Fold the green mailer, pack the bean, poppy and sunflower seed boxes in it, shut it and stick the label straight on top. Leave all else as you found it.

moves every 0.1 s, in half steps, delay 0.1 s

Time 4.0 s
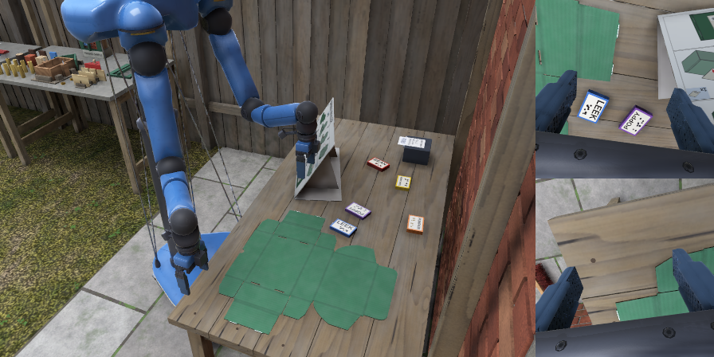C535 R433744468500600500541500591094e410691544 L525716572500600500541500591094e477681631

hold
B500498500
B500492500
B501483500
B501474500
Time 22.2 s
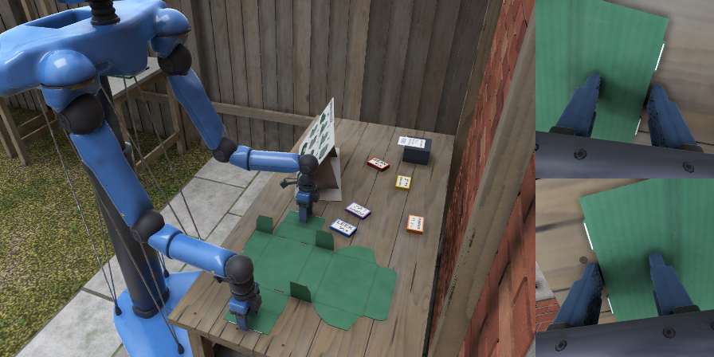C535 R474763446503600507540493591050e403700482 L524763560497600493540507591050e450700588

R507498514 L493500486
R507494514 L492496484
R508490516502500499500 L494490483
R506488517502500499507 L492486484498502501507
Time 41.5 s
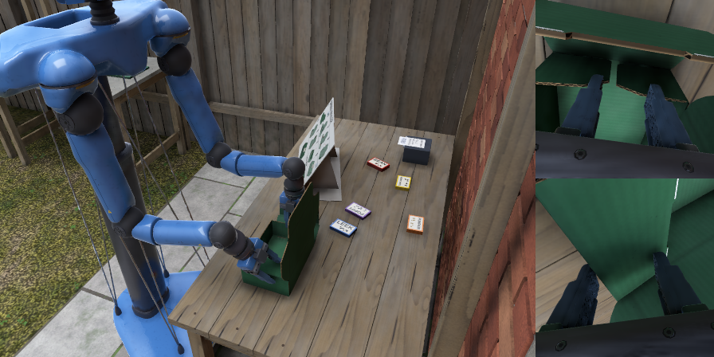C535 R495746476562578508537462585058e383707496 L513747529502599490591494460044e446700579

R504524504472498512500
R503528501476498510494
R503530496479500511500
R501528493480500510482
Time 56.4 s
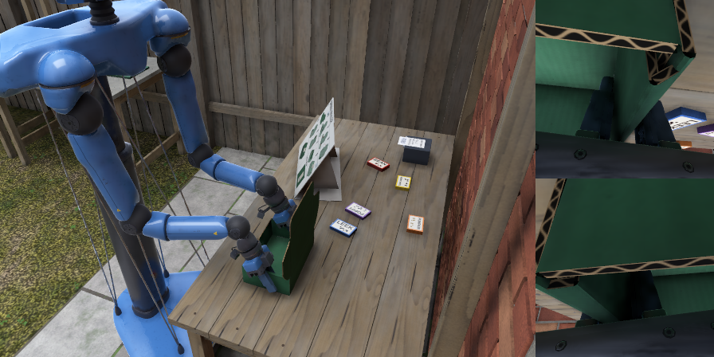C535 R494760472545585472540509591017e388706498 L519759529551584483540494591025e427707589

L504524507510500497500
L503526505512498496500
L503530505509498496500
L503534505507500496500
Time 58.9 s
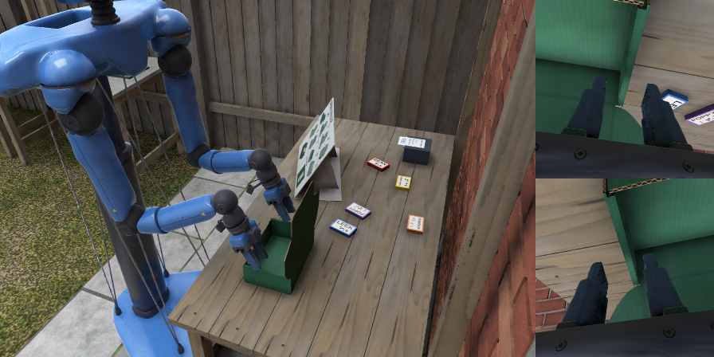C535 R484736478539590483540500592039e385707498 L508737533539590483540500592038e425707591

hold
L500500500
L499498503
L494490523
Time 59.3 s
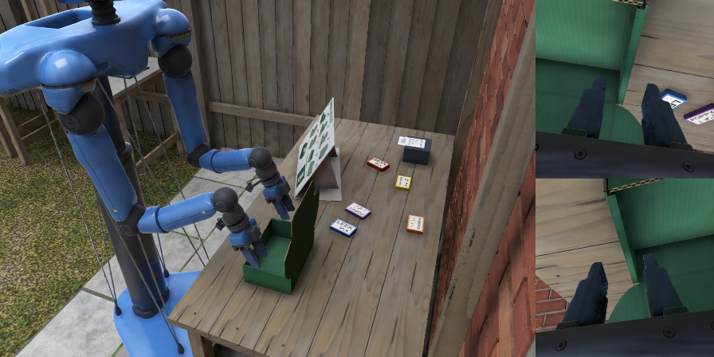C535 R483736478539591483540500592039e385707498 L507736533538591483540500592038e425707591

L487478551
L481468574
L477462589
L474458596
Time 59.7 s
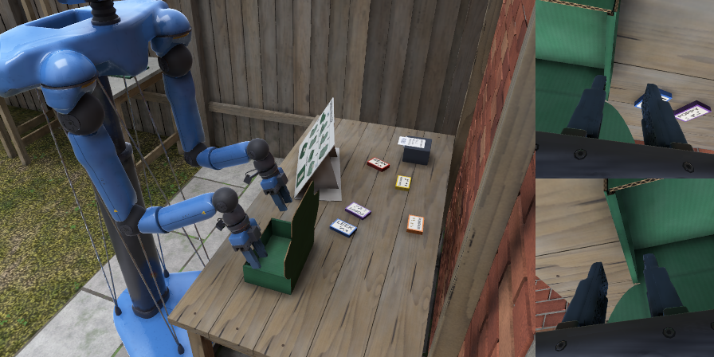C535 R483736478539591483540500592039e385707498 L505731543538591483540500592038e421708595

L475460593
L482470572
L488480548
L495490525
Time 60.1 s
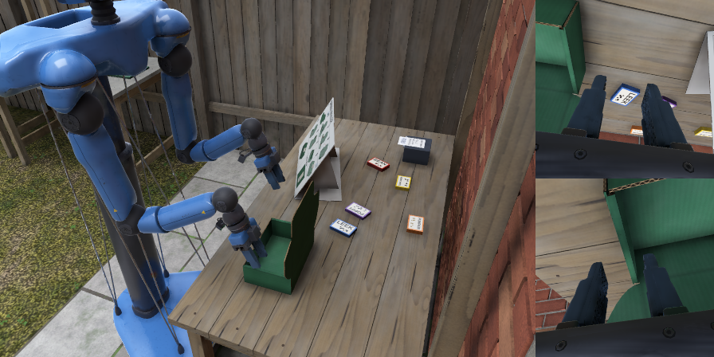C535 R483736478539591483540500592039e385707498 L500723562539591483540500592038e413708600

L499496507
hold
hold
L500500500500502500500 B501503498
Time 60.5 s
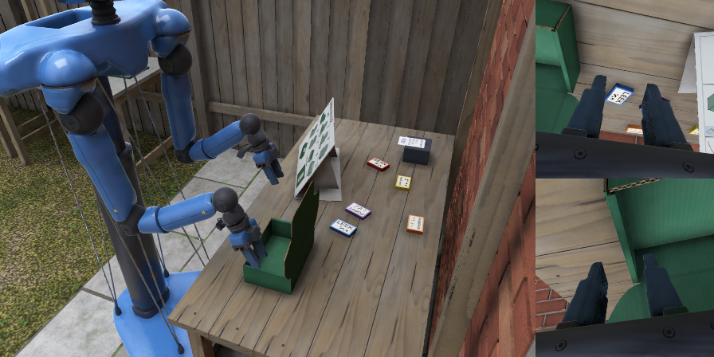C535 R483736478539591483540500592039e385707498 L499722565539591483540500592038e412708600

B502510490
L501500502500500500500 B505521479
B507532469
R505500506498500501500 B510542460
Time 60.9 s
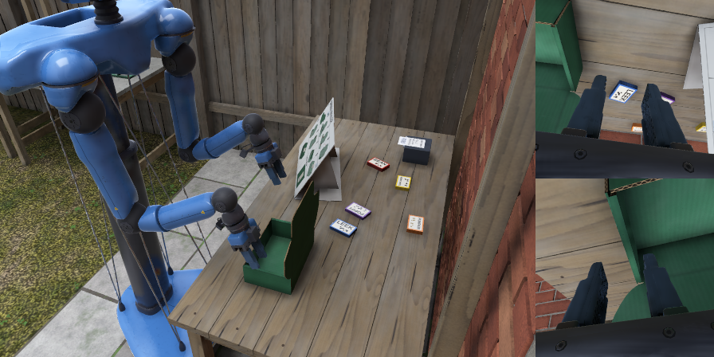C535 R483736477538591482544499590039e386707501 L503721564538591482545499590038e416708602

B513550452
B515556446
B516559442
B516561440
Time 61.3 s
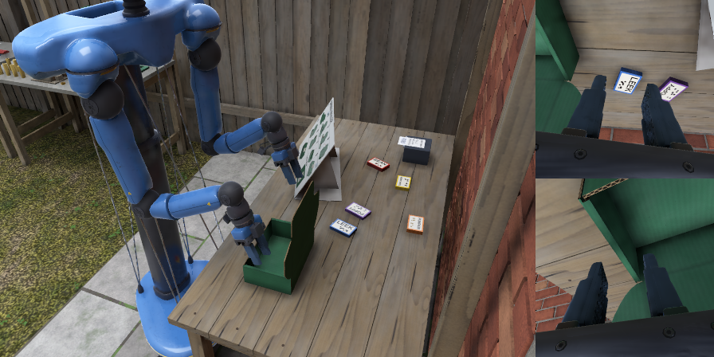C535 R485736481535591476557500582039e392707517 L518721564535591476558500582038e436708613

B516561440
B516559441
B515556445
B513551450
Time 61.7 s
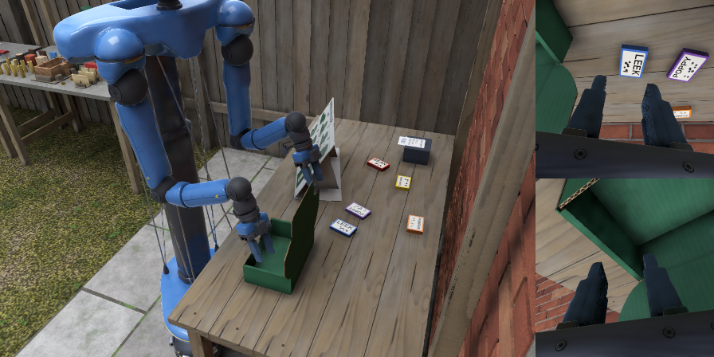C535 R488736483529591469572500570039e403707536 L535721558529591470572500570038e464708622

B511543457
B509534466
B506524476
B503514486
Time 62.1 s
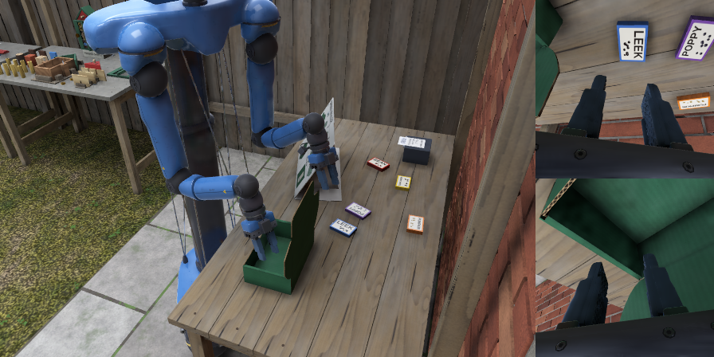C535 R490736484525591466580500561039e413707548 L547722553525591466580500560038e485708625

hold
hold
hold
hold
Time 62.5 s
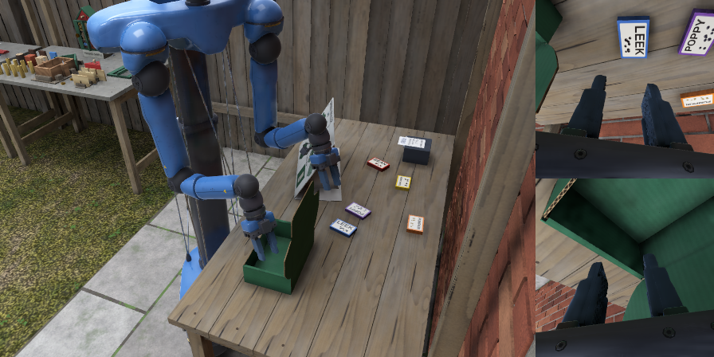C535 R490736484525591466580500559039e415707550 L547721552525591466581500559038e488708625

hold
hold
hold
hold
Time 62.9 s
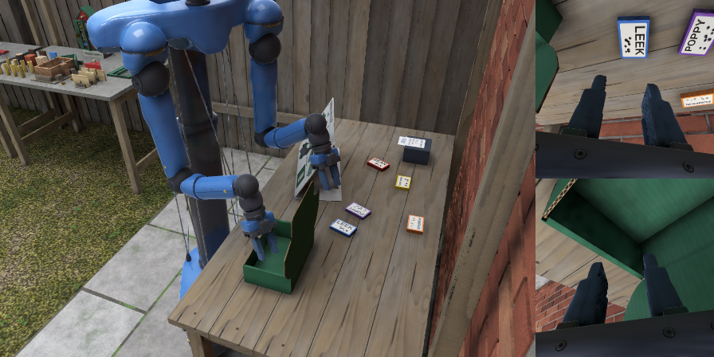C535 R490736484525591466580500559039e415707550 L547722552525591466581500559038e488708625

hold
L525494483505500497503
L556488465513502494506
L580484449517504489500
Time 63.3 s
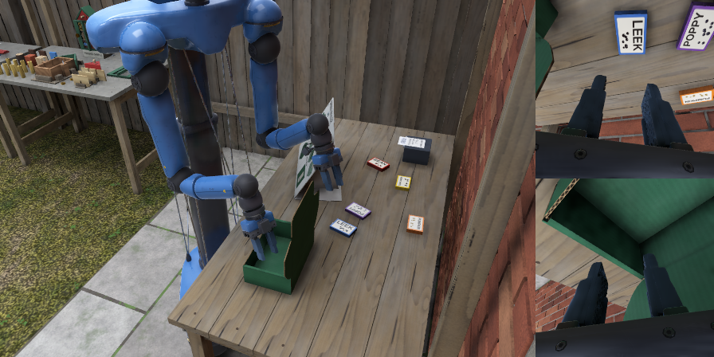C535 R489736484525591466580500559039e415707550 L551721549526591469581497559038e491708623

L596482441519504488505
L604480439521504489500
L605480441522504491504
L604480448521504496500
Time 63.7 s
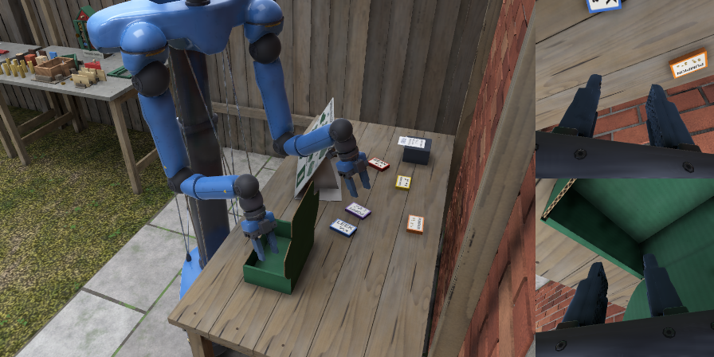C535 R490736484525591466580500559039e415707550 L572717536532593482582482554051e507704603

L607482456520504499505
L612486465518506505500
L615492479517508512508
L614500504512510519500
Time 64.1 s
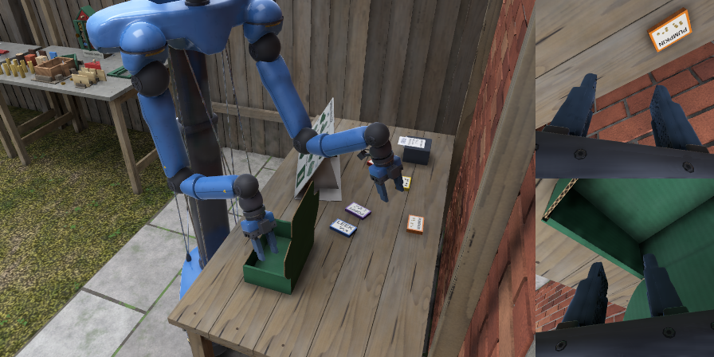C535 R490736484525591466580500559039e415707550 L597714527530595495585476548063e526692585

L605508528506512526507
L587516559502516530500
L570524586495518531505
L551532602489520528500
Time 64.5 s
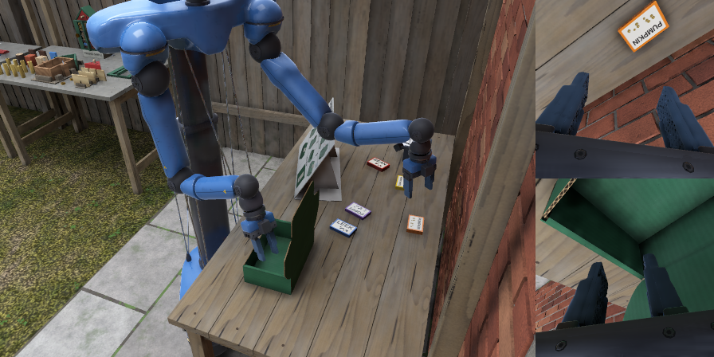C535 R490736484525591466580500559039e415707550 L618716536509600498593492537076e547676581

L535534607487522522504
L526534610488524517500
L521534610489524514503
L518536612489526510500
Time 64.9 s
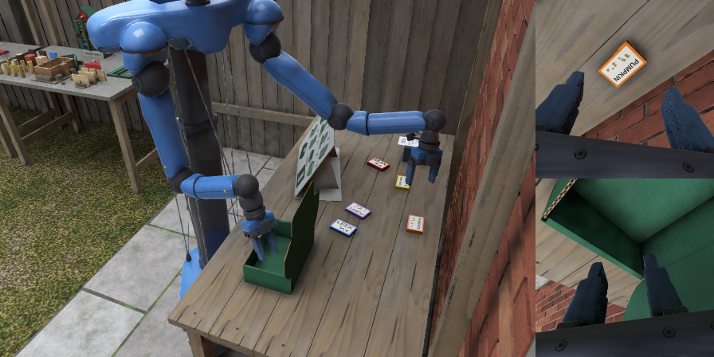C535 R490736484525591466580500559039e415707550 L626724560491599489597511520083e557673594

L516536613491528504500
L514538614491528500500
L512538615492528497500
L512538615494530492500
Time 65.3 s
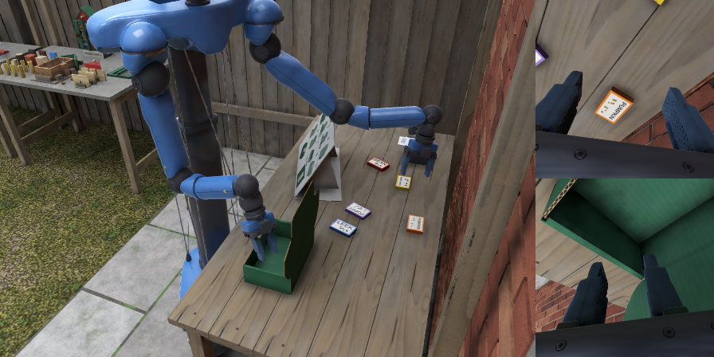C535 R490736484525591466580500559039e415707550 L630732585485598484599515498083e560675608

L514538614496532488500
L514540614497534486500
L516538608498534483500
L512528579497524486500
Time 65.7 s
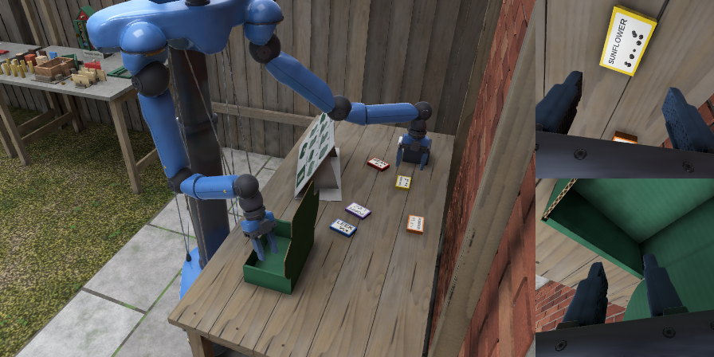C535 R490736484525591466580500559039e415707550 L633741610490598484596505473083e559677620

L507516546498514492500
L503506519
L502500504502502499500
hold
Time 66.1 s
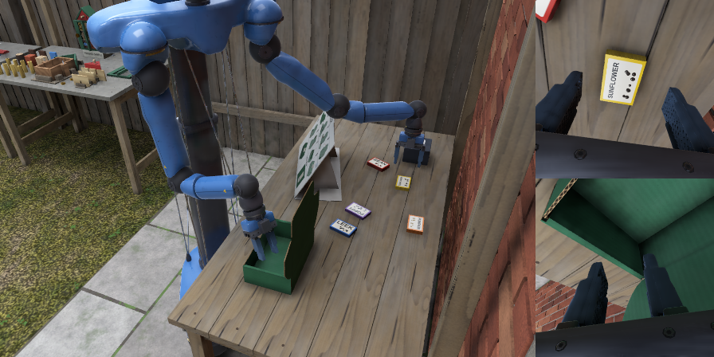C535 R490736484525591466580500559039e415707550 L634744619493598483593500464083e559678625

hold
L495510489500500500497
L489524479
L484538468
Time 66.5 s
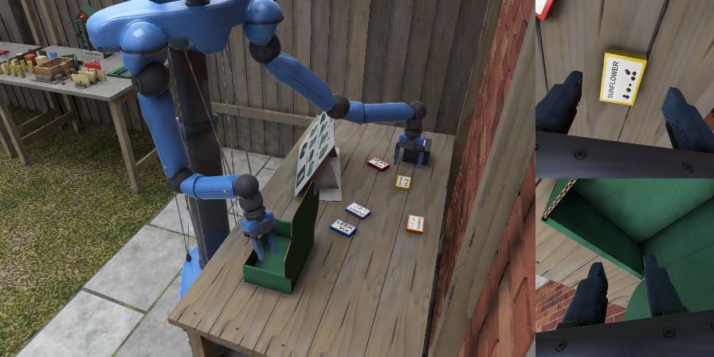C535 R490736484525591466580500559039e415707550 L634746618493598484593500464083e559678625

L484548463
L488556470499500498497
L492556479
L496542491500500500497
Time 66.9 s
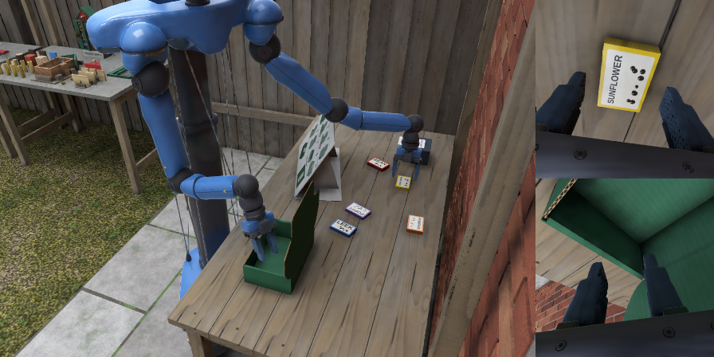C535 R490736484525591466580500559039e415707550 L631757611494598483593500464077e557680622

L498524496
L499510498
hold
hold
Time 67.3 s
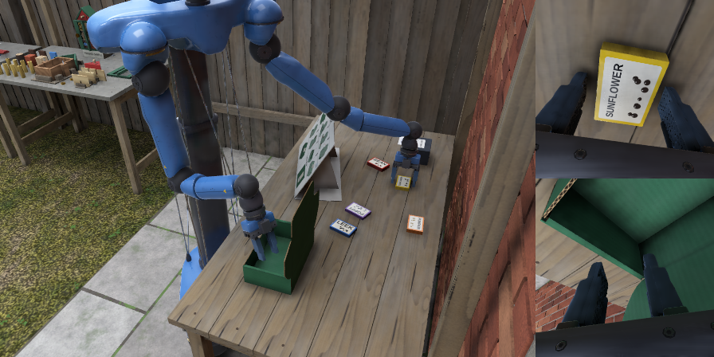C535 R490736484525591466580500559039e415707550 L630762610494598484593500464074e559678621

L498500501500500500497
hold
L501500502500500500497
hold
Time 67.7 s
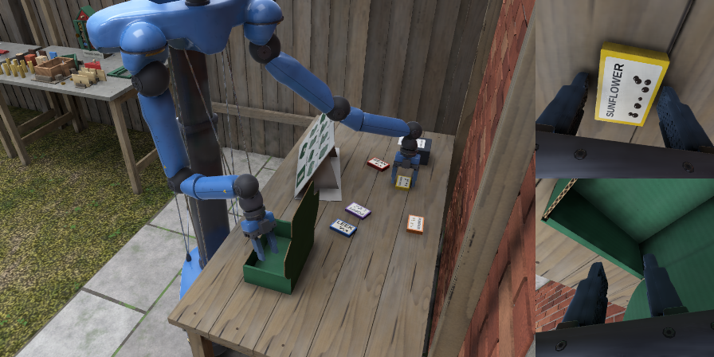C535 R490736484525591466580500559039e415707550 L630762610494598484593500464068e558678621

L500498500500500500497
hold
L500498500500500500497
hold
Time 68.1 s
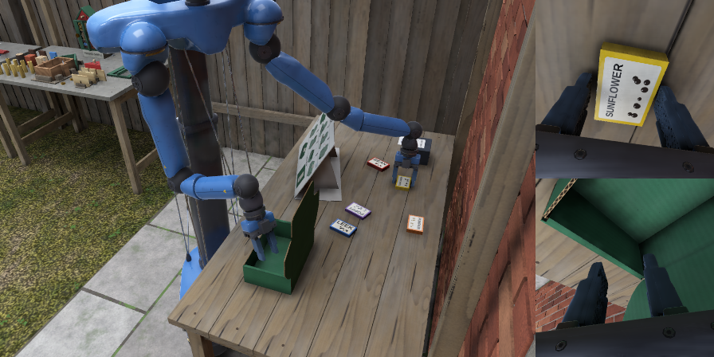C535 R490736484525591466580500559039e415707550 L630762610494598484593500464062e559678621

L500500500500500500497
hold
L500498500500500500497
L500498500
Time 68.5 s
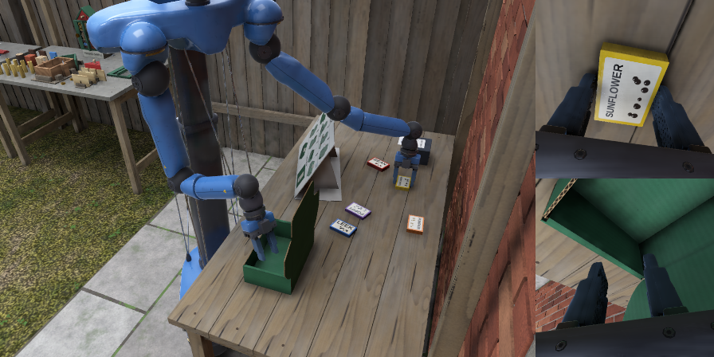C535 R490736484525591466580500559039e415707550 L630762610494598484593500464056e559678621

L500500500500500500497
hold
L500500500500500500497
hold
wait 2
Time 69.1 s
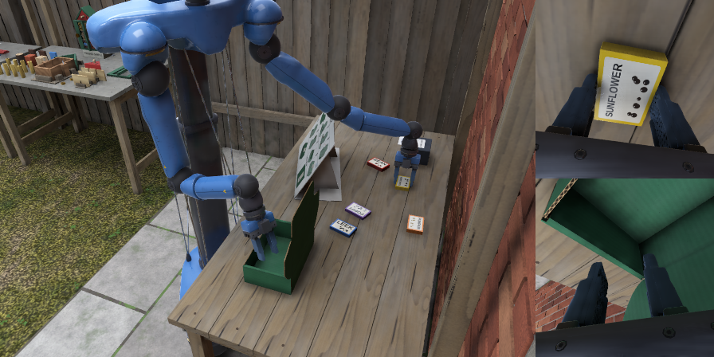C535 R490736484525591466580500559039e415707550 L630762610493598484593500464054e559678621

R489484487503500501500 L501470502
R478466473504500504500 L502438499502498499500
R467450461507500505500 L504422476504494498500
R464442455509502504500 L504420445507490496500
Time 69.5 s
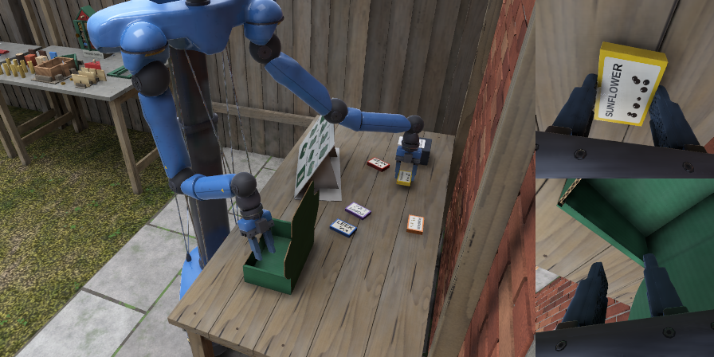C535 R487731480523592468580500559039e416706548 L631754609494599484594500465054e556681621

R470452461507502505500 L506440412511484495500
R480468472504500504500 L507466392513480494500
R488486486 L507476387513478494500
L507476387511478495500
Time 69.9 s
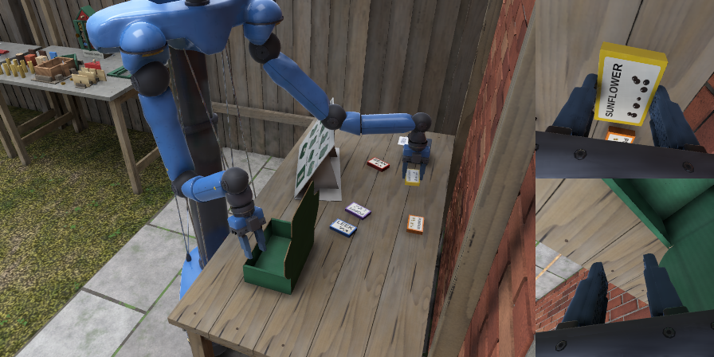C535 R481722472521594472581500559039e421704541 L632742589500600492597498477054e554682611

L503474389510478493500
R501498502 L499472389511476490500
L490470389510472488500
L481466389508468485500
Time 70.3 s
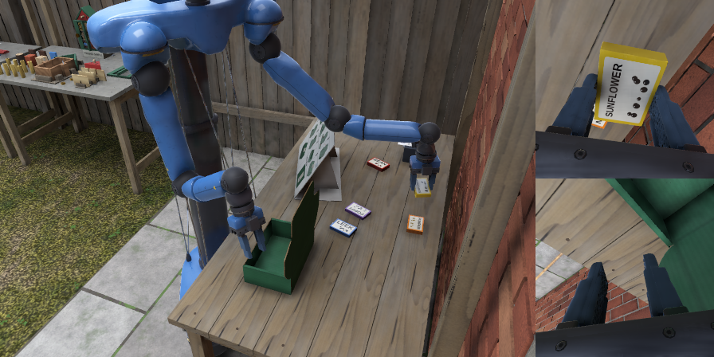C535 R481721472520594472581500559039e421704540 L632736564507600502600493495054e555677597

L470466394505466482500
L460462401501464479500
L439460418496460475500
L421458436493458472500
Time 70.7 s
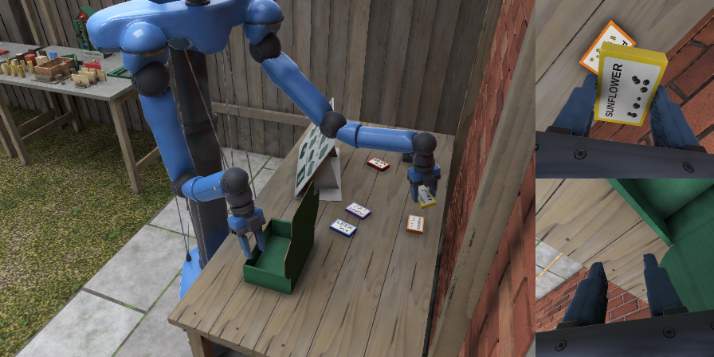C535 R481721472520594472581500559039e421704540 L625728541520598508595478522054e549676584

L407464466487462473500
L402468491482466473500
L398476510481468476500
L394480526478470478500
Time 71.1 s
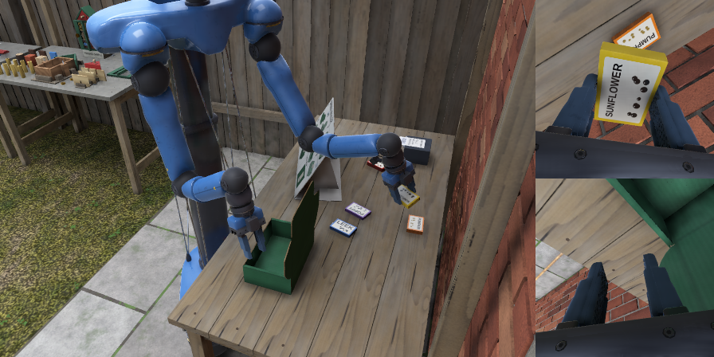C535 R481721472520594472581500559039e421704540 L604720535539592506579464550054e530690584

L393484537477474480500
L394488544476478483500
L393492546477480485500
L394494548477482489500
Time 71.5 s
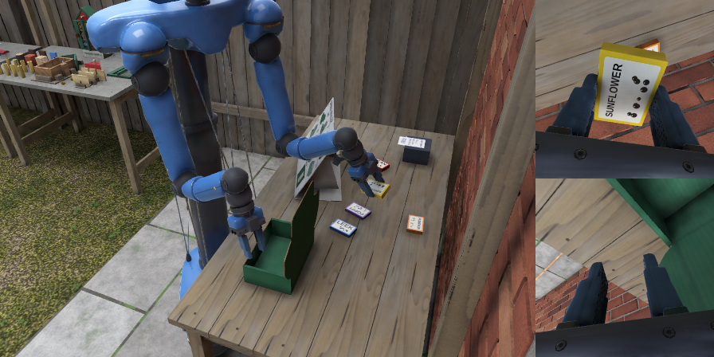C535 R481721472520594472581500559039e421704540 L580717542552586498562465570054e510703598

L393498549476482492500
L394502548476484492500
L392506543476486496500
L389510537476488501500
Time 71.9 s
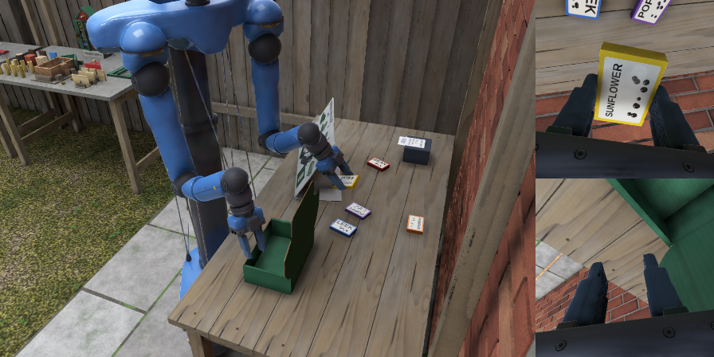C535 R481721472520594472581500559039e421704540 L556716553558580489549475583054e493708619

L386516527478488504500
L384522513479488508500
L387532489483490515500
L395540463489492523500
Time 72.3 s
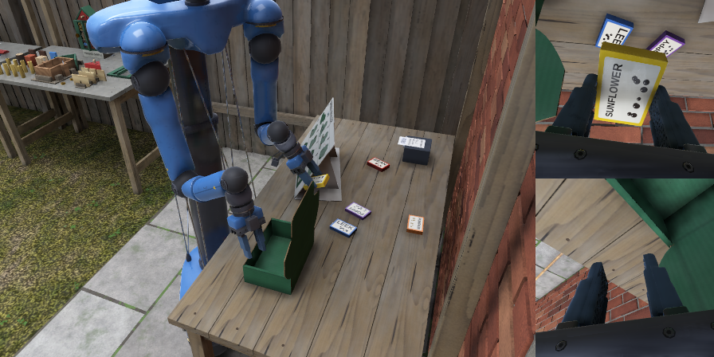C535 R481721472520594472581500559039e421704540 L531720557557580481542492591054e488706639

L408544436496494529500
L423544413502496530500
L443542399507498532500
L460540393512498532500
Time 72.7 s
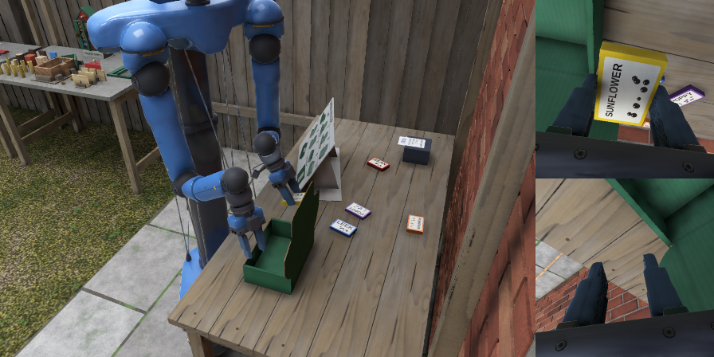C535 R481721472520594472581500559039e421704540 L512729542541589481538502593054e491708629

L471538392515500530500
L477534391514500529500
L484524414511500521500
L490514449507502514500
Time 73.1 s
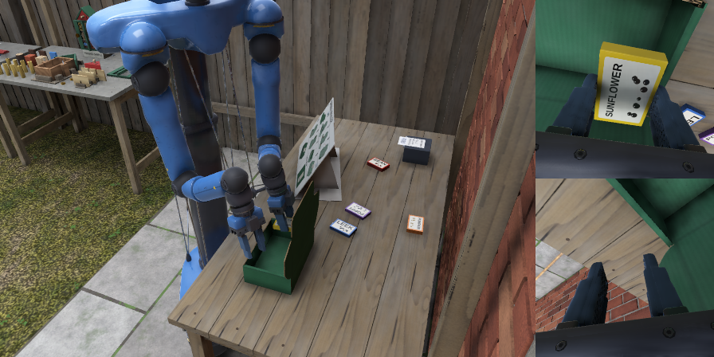C535 R481721472520594472581500559039e421704540 L506737518521597492536500593054e491706602

L496506478
L499502494499500503500
hold
hold
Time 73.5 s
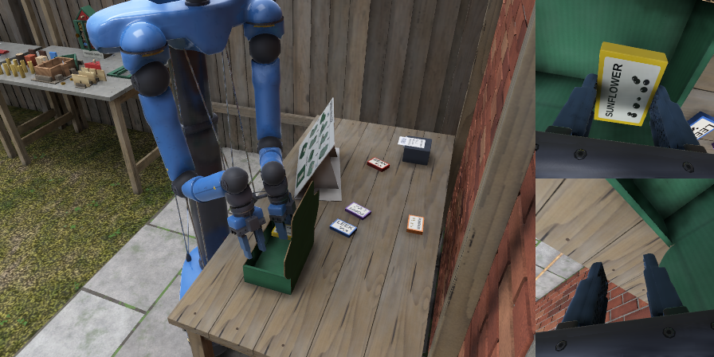C535 R481721472520594472581500559039e421704540 L505739514516598494537500593054e492703594

hold
hold
R499500498
L500498500
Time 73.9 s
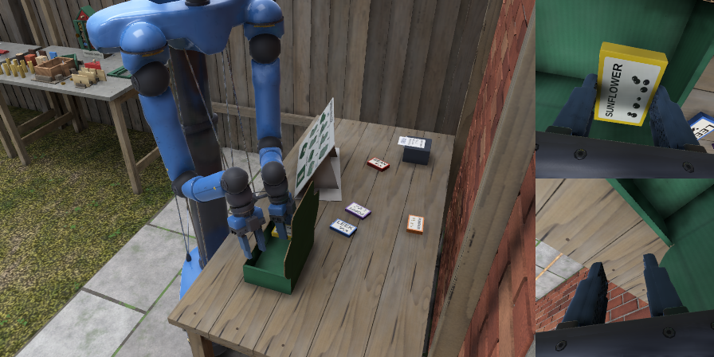C535 R481721472520594472581500559039e421704540 L505739514516598493537500593054e492703594

hold
hold
L497520504
L494542505
L492562506
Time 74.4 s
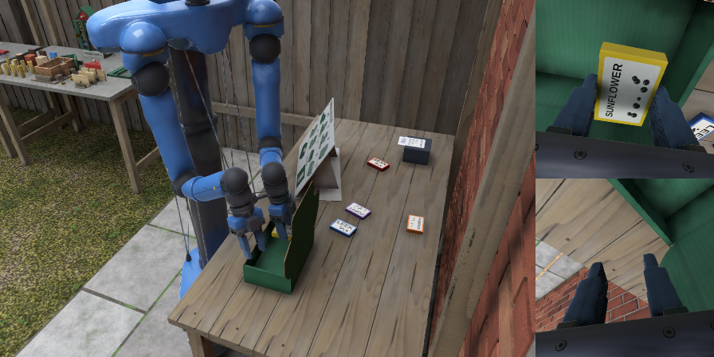C535 R481721472520594472581500559039e421704540 L505740514516598493537500593054e492704595

L494572505
L497568504
L500556500
L501538502
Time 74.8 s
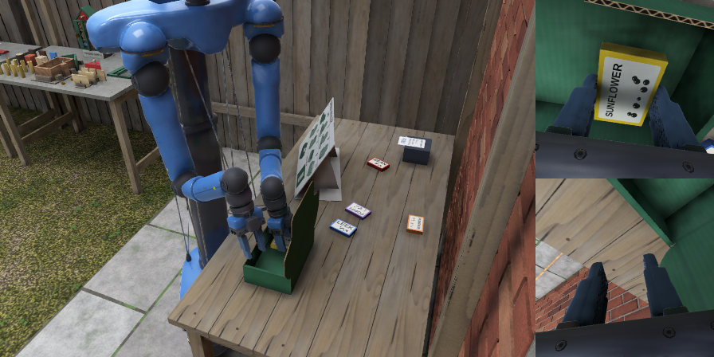C535 R481721472520594472581500559039e421704540 L504755515516598494537500593054e492705598

L501522502
L498512501
hold
L500500500
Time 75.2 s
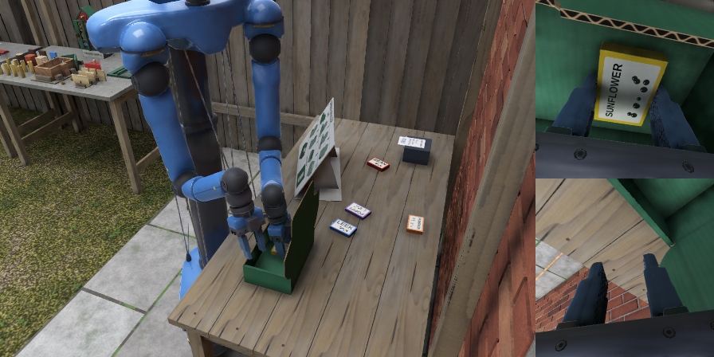C535 R481721472520594472581500559039e421704540 L504761515516598494537500593054e492705599

hold
hold
L500500500500500500514
hold
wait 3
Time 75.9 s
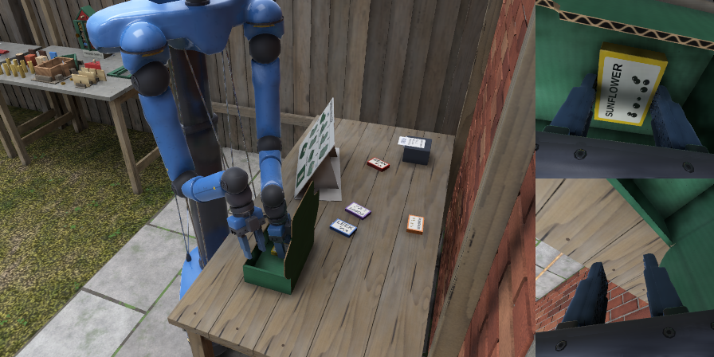C535 R481721472520594472581500559039e421704540 L504762515516598493537500593063e492705599

hold
L500494500
L500474500
L500448500
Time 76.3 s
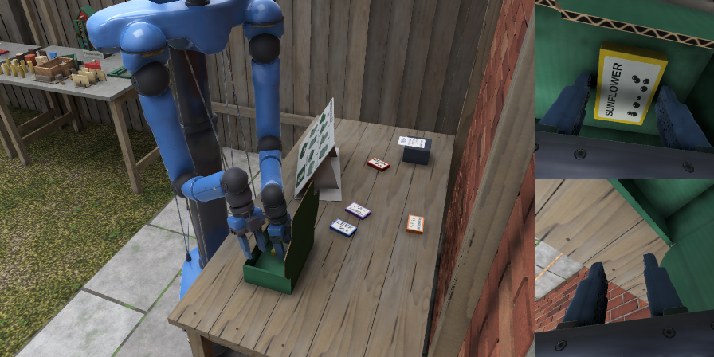C535 R481721472520594472581500559039e421704540 L504760515516598494537500593068e492705599

L500422500
L500410500
L500424500
L500448500
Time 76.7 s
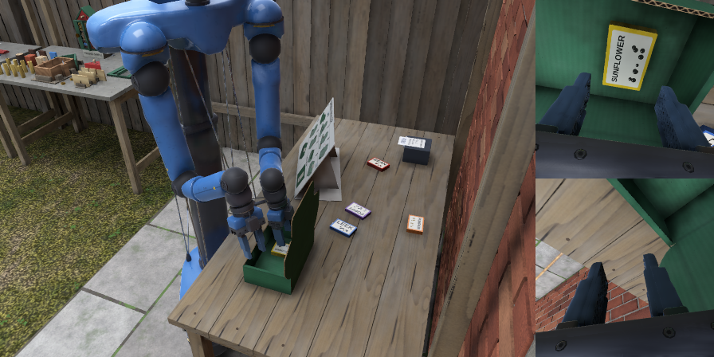C535 R481721472520594472581500559039e421704540 L504744515516598493537501593068e492704597

L500474500
hold
hold
hold
R500498500 L501498502
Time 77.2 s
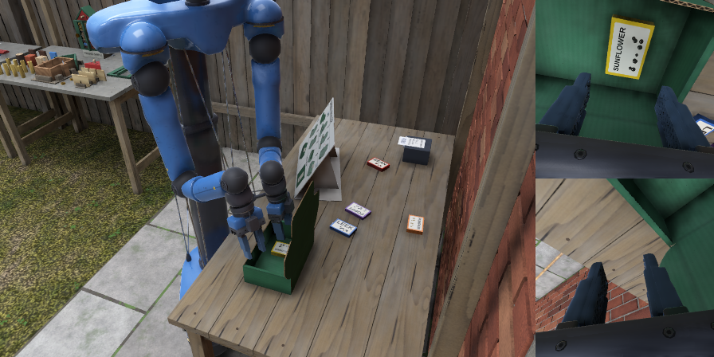C535 R481721472520594472581500559039e421704540 L504739515516598493537500593068e492704595

R500492500e501492497 L500490500e499492498
R500478500e500478500 L500478500e499478498
R500464500e500464500 L500464500e499464498
R500452500e503458496 L498454501e501458497
